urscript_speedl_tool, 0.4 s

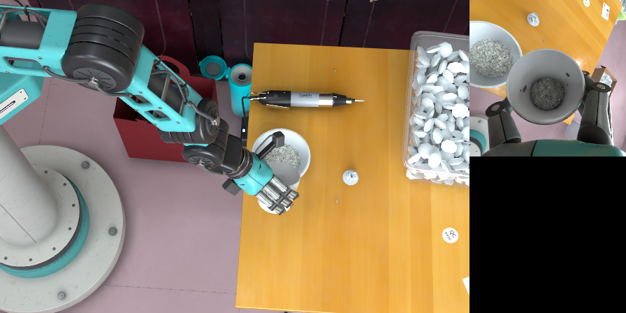R 42 1413 513, 56 82 -10, 46 -41 -79, 62, tips 0 -40 122, 19 33 123, 0 36 123, -19 35 123. Camera 1534, -3 92 38, 100 3 0

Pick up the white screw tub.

speedl(in_tool([0.023, -0.040, 0.000, 0.15, -0.08, -0.54]), a=5)
rq_move(142)
set_thumb([0.000, 0.000, 0.000])
set_index([0.000, 0.000, 0.000])
set_middle([0.000, 0.000, 0.000])
set_ring([0.000, 0.000, 0.000])
